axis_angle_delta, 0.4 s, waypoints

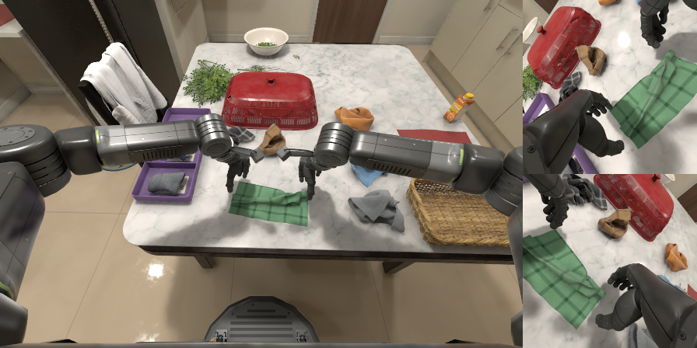R 449 -131 84, -30 -2 -96, 95 6 -30, 64, tips 15 7 124, 21 86 125, 4 87 125, -13 87 122, -28 89 109. L 472 73 79, -27 11 -96, -87 39 29, 64, tips 15 -7 124, 21 -87 126, 4 -87 126, -13 -87 122, -28 -89 109. Base. Head 0 52. Camera 79 0 642, 60 0 -80, 0 -100 0

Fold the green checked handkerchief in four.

right position: 0.3 -0.2 -3.0; rotation: -0.04 0.99 0.17 8.2; gripper: 7.0; thumb: 0.0 -0.3 0.0; index: 0.0 0.3 0.0; middle: 0.0 0.3 0.0; ring: 0.0 0.3 0.0; little: 0.0 0.3 0.0
left position: 0.6 -0.1 -2.8; rotation: 0.41 0.91 -0.12 8.0; gripper: 6.9; thumb: 0.0 0.3 0.0; index: 0.0 -0.3 0.0; middle: 0.0 -0.2 0.0; ring: 0.0 -0.3 0.0; little: 0.0 -0.3 -0.1
base: 0.0 0.0 0.0
head: -0.1 -0.1
